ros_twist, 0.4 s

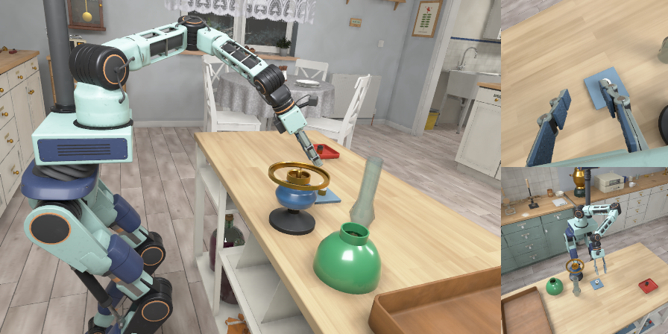R 633 -89 116, 58 -9 -81, -17 -99 -1, 55. Base. Camera 116 -972 475, 31 87 -38, 95 -30 9

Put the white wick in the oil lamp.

twist: {linear: {x: -0.028, y: -0.097, z: -0.052}, angular: {x: -0.01, y: 0.04, z: -0.11}}
gripper: {position: 0.055}
cmd_vel: {linear: {x: 0.000, y: 0.000}, angular: {z: 0.000}}
